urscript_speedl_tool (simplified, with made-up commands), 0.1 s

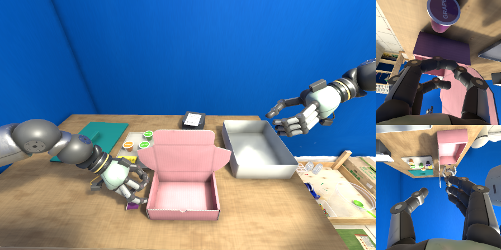R 261 250 370, -82 57 1, 0 1 -100, 42, tips 0 -31 145, 23 29 147, 0 29 147, -23 29 147. L -143 459 285, 62 78 3, -14 7 99, 58, tips 0 34 145, 23 18 116, 0 -42 147, -23 18 116. Base. Camera 556, 0 59 81, 100 0 0

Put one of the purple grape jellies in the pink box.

right: speedl(in_tool([0.000, 0.000, 0.000, 0.00, 0.00, 0.00]), a=5)
right: rq_move(170)
right: set_thumb([0.000, 0.000, 0.000])
right: set_index([0.000, 0.000, 0.000])
right: set_middle([0.000, 0.000, 0.000])
right: set_ring([0.000, 0.000, 0.000])
left: speedl(in_tool([0.176, -0.007, -0.114, 0.14, -0.35, 0.39]), a=5)
left: rq_move(136)
left: set_thumb([0.000, 0.000, 0.000])
left: set_index([0.000, 0.000, 0.000])
left: set_middle([0.000, 0.000, 0.000])
left: set_ring([0.000, 0.000, 0.000])
set_base([0.000, 0.000, 0.00])
